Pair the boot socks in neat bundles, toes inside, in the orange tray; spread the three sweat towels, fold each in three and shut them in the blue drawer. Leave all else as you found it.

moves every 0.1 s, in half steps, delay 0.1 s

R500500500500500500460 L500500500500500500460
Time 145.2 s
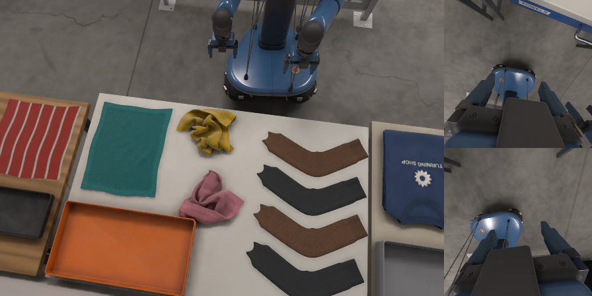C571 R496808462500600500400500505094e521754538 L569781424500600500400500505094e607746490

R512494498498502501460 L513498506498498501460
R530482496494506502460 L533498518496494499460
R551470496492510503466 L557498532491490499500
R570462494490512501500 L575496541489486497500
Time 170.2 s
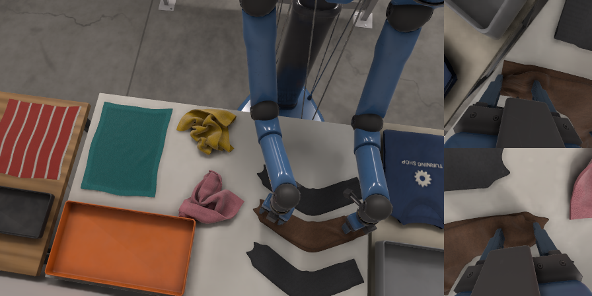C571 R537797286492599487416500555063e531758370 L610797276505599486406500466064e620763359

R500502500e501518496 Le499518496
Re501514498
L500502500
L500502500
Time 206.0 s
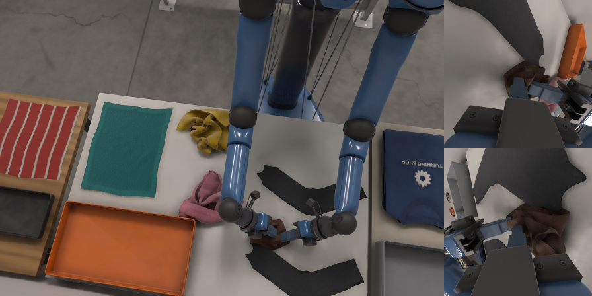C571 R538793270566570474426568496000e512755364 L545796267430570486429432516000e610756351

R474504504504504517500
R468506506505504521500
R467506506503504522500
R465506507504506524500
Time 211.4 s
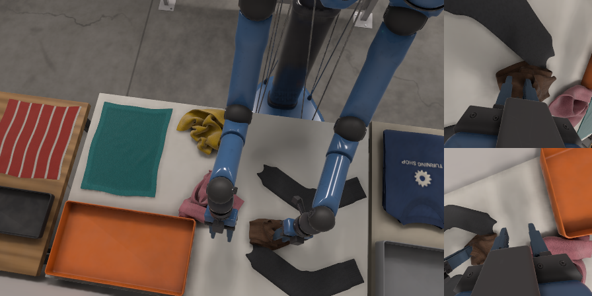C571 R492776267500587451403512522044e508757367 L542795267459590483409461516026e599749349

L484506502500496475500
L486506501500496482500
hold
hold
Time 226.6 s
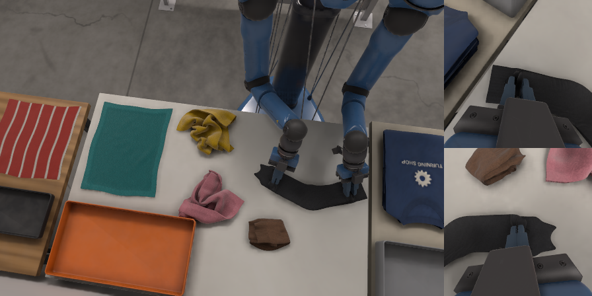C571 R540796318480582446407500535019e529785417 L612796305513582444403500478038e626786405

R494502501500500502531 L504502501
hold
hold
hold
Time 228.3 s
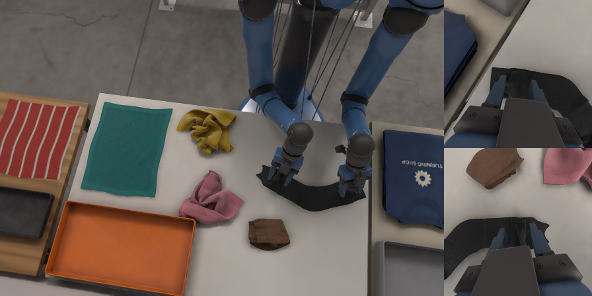C571 R545789315480589460409498542046e535780400 L604790303511589457402502480046e620782390

R504540499512506497461 L496538499512498499461
R500528502 L500528502
R499514502 L501514504
R500506502 L500508502
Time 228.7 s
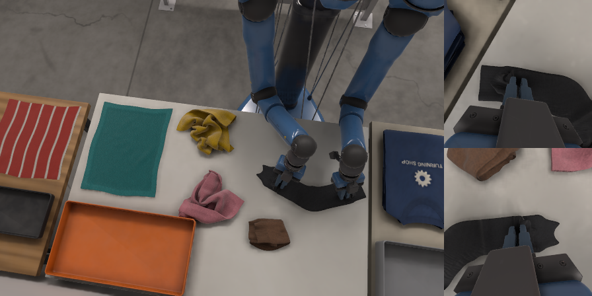C571 R546797314479592468411496545010e535780400 L603796303512592463402504479011e620782390

R500508500
hold
hold
hold
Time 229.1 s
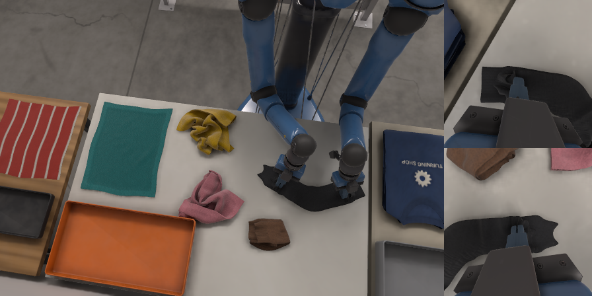C571 R546797315479592468411496545002e535780400 L603797303512592463402504479000e620782390

R492506502502500500540 L510508500500500502540
R483506506502498500540 L519508501500500502540
R480506509500498498540 L524508504500502502540
R480506509500500498540 L526508504502502501540
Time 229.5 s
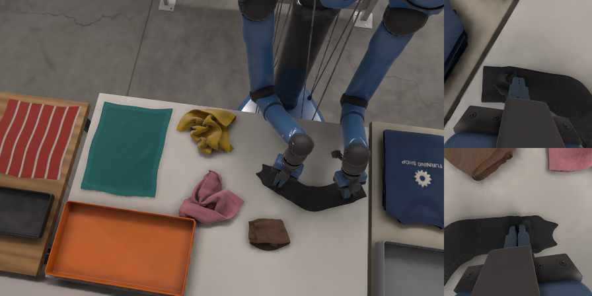C571 R543797316481593467411497545029e533781402 L607797304510592463402503480022e621783391

R480504509500500500540 L526508504502500501540
R480504509500500500538 L526506504500500500540
R480504509 L526504504498500500539
R482504509500500500500 L522502505
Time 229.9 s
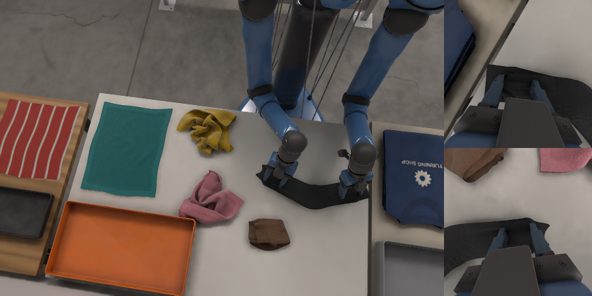C571 R539797318481592467411498545071e531782404 L612797305509592463402502480080e624784393

R487504505 L513502503
hold
hold
hold
hold
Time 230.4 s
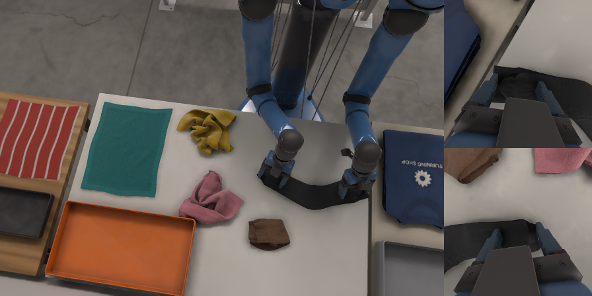C571 R538797318482592467411498545074e531782405 L613797305509592463402501480083e624784394

R498504500500498498500
hold
R498504500
R498504500500500500500
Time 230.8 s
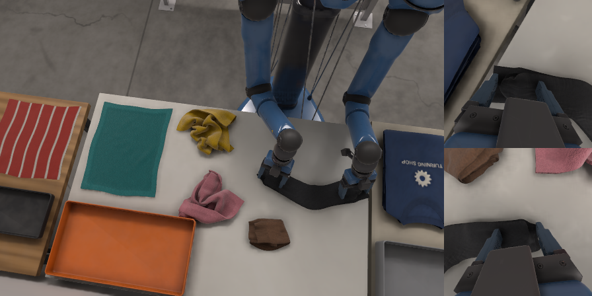C571 R538797318483593466410500544074e530782406 L613797305509592463402501480083e624784394

hold
hold
R504504499500500502494
R508504498
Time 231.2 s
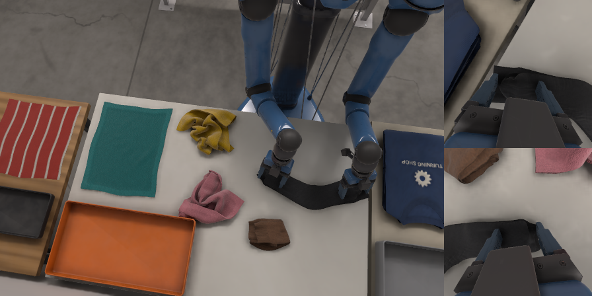C571 R539797318484592465410501544074e530782406 L613797305509592463402501480083e624784394

R509504496
R509504494
R509504494
R509504496502498501494
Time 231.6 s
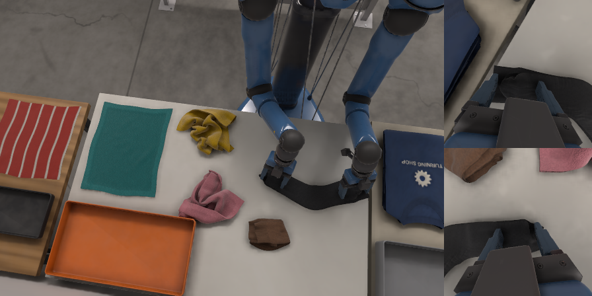C571 R541797317484592466410500544062e531782405 L613797305509592463402502480083e624784394

R509504496
R509504496500500500494
R509504496
R509504496500500502494
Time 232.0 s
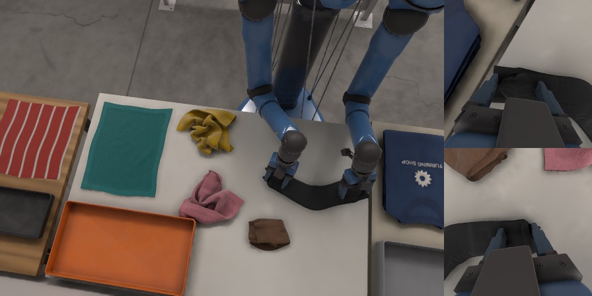C571 R542797316484593466410501544056e532782404 L613797305509592463402502480083e624784394

R509504494
R509504494502500501494
R509504496
R509504496500500500494
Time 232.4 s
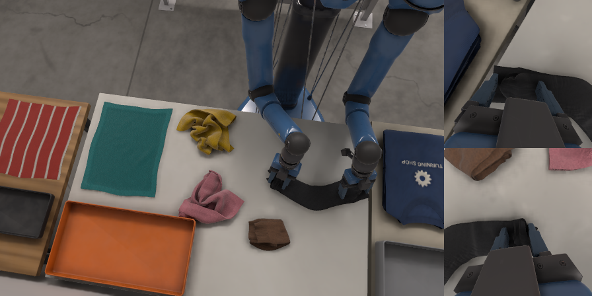C571 R545797315483593466410500544038e533781402 L613797305509592463402502480083e624784394

hold
R502504500500498500494
hold
R500504500500500502494
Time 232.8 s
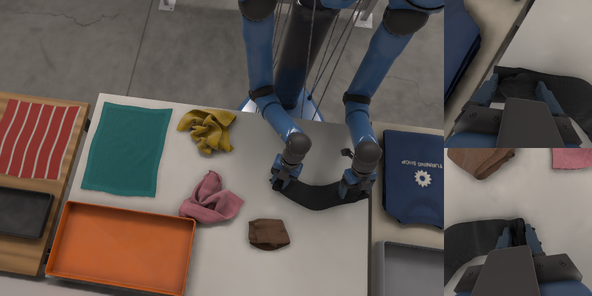C571 R545797315484593466410501543026e533781402 L613797305509592463402501480083e624784394

hold
R498504500502500501494
hold
R498504500500500500494
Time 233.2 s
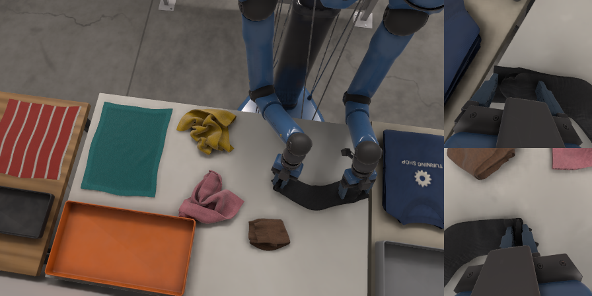C571 R545797315484593466410500544020e533781402 L613797305509592463402501480083e624784394

hold
R498504500500500500495
hold
R500504500500500502497
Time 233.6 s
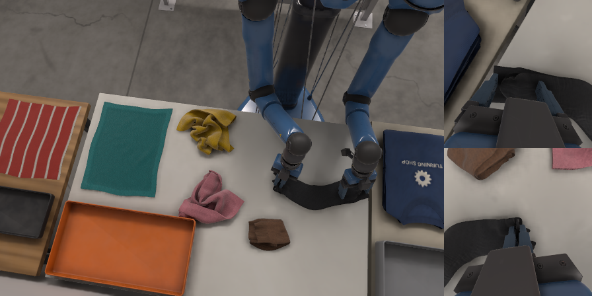C571 R545797315484593466410501544010e533781402 L613797305509592463402501480083e624784394

hold
R498504500502500500497
hold
R498504500500500502500
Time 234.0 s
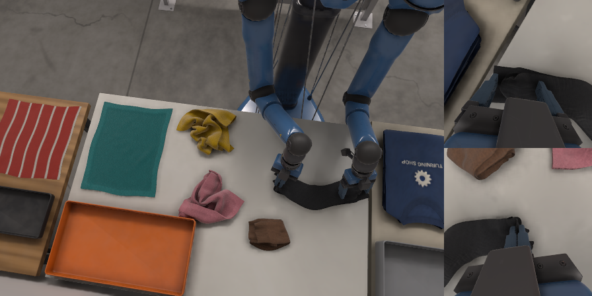C571 R545797315484593466410501544006e533781402 L613797305509592463402501480083e624784394

R500500498 L502500500
R503492497499498502500 L502492500498502500500
R507482494497498503500 L502484500496502499500
R514470488493498504500 L502476500494500500500
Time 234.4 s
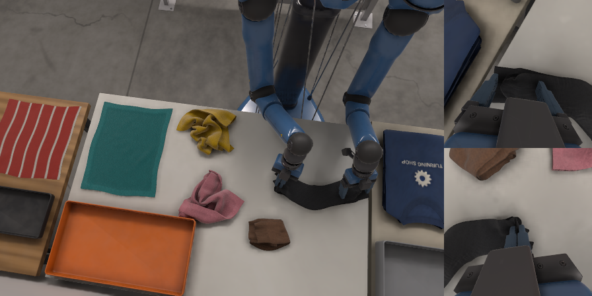C571 R546796314483592465410500543006e534780401 L614796305509592461402501481082e624784394

R519464485493498504500 L504472499492500502500
R523468486493496504500 L508476500490502502500
R525472484495494503500 L513484501493504504500
R526476481497492505500 L516490500495504505500
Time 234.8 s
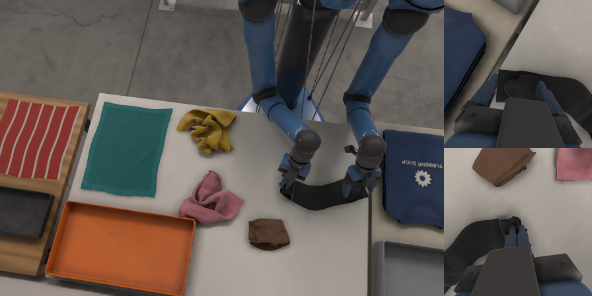C571 R552788310481589459408499540006e537779397 L616790305506589456402497482082e625784395

R530480480499492504500 L521492501496504507500
R532482480499492504500 L525492500496504507500
R534484479499492504500 L527494501496504507500
R534490479499490504500 L525496502496502507500
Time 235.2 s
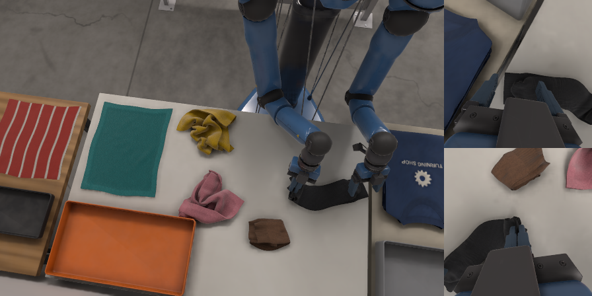C571 R559784305481588457406496534006e541775392 L621789305499588453401491486082e627785397

R534494479499490504500 L523496501498502507500
R534498481501492504500 L520496499498504507500
R535504483505492503500 L518496500497504505500
R535508483505490505500 L516496500499504504500
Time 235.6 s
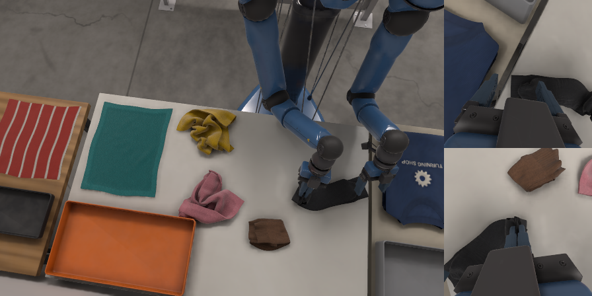C571 R567784301481589458404492528006e546772388 L626788305494587451402486488082e629785398

R535512485506490507500 L513498501500504506500
R533516485506490507500 L510498500498504509500
R530522488507492504500 L508498500
R525528494509494504500 L506500500
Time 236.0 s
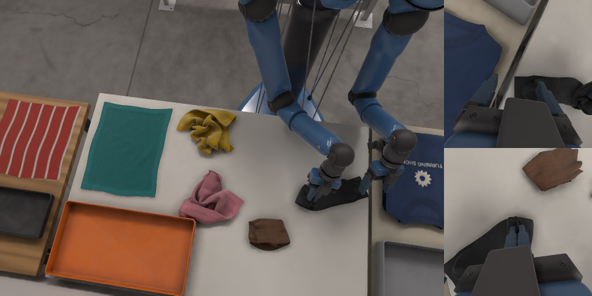C571 R573788299479590461403487522006e550769385 L628788305489586450402482491082e631785398

R517530496509494504500 L502500500500500502500
R510524498505496503500
R504516499502498501500
R502508500
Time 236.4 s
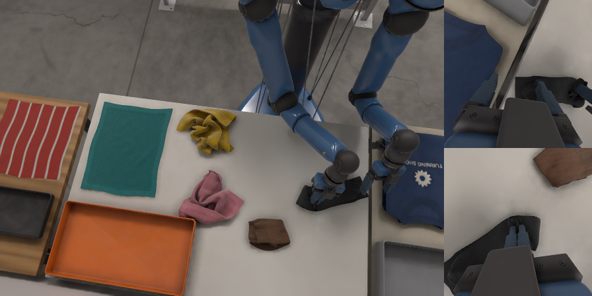C571 R576793298478591465403484518006e551767384 L628788305488586451402481491082e631785398

R500502500502500500500
hold
hold
hold
hold
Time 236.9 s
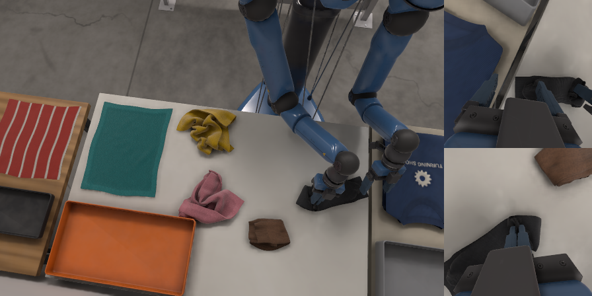C571 R576794298478591465403484519006e551767383 L628788305488586451402481491082e631785398

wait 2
R512500499498500500540
R524498496498500500540
R528498495498500500540
R526498496498498500540
